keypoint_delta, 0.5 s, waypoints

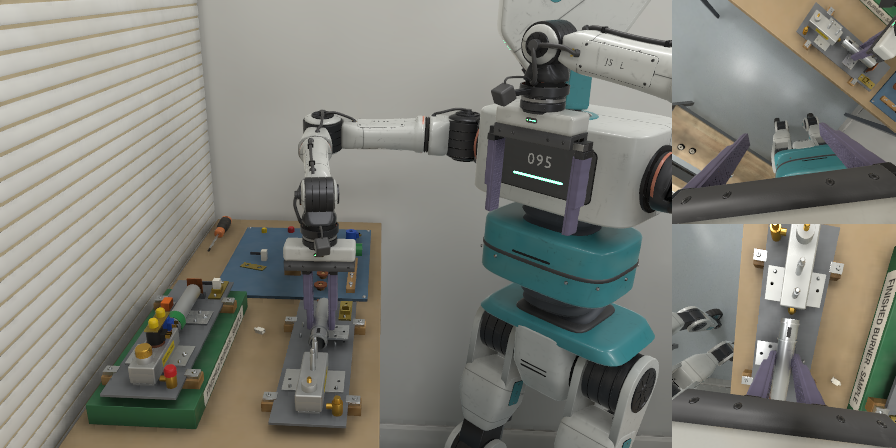R -31 606 1012, 0 100 0, -100 0 7, 29. L 302 340 891, 0 100 0, -65 0 76, 128. Base. Camera 664, 0 37 93, 100 0 0

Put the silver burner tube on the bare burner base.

R500505500471500501528500497 L500500500 B500500500
